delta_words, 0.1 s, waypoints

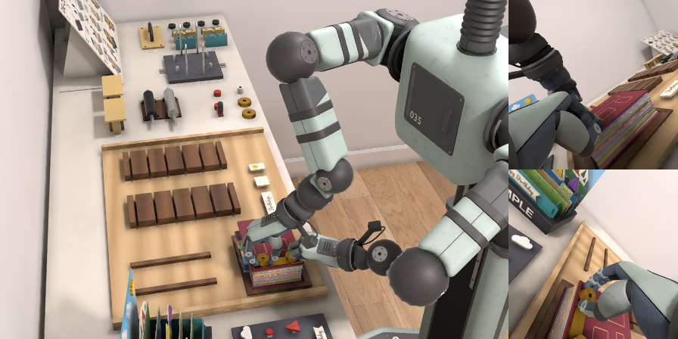R 22 1004 1020, 0 100 -1, -99 0 12, 18, tips 11 23 104, 20 52 104, 6 55 105, -8 36 47. L 96 1015 1057, -46 75 47, 84 53 -3, 0, tips 18 -37 68, 14 -43 105, 5 -36 63, -8 -34 56. Base. Camera 1087, 0 60 80, 100 -1 0

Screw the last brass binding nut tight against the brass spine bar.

R away 2 cw 40 close 15t504520493i499494498m499488495r500501499 L down 1 tipaway 0t501500500i499497500m500500500r500500499 B500500500
